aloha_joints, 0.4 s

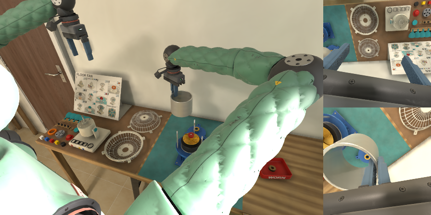R joints 107 21 -104 96 -76 81 -91, 772 57 1077, 1 1 -100, 31 95 1, 6. L joints 138 69 -102 124 123 -107 54, 516 350 1334, 0 0 -100, 8 100 0, 110. Torso joints 666. Base. Camera 108 -363 1571, 64 49 -59, 56 -82 -8
[2.410, 1.196, -1.782, 2.167, 2.144, -1.861, 0.947, 1.00, 1.865, 0.373, -1.808, 1.672, -1.320, 1.408, -1.580, 0.05, 0.666, 0.000, 0.000, 0.000]

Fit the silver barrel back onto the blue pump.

[2.410, 1.196, -1.783, 2.164, 2.143, -1.862, 0.945, 1.00, 1.917, 0.527, -1.810, 1.883, -1.311, 1.423, -1.527, 0.00, 0.666, 0.000, 0.000, 0.000]
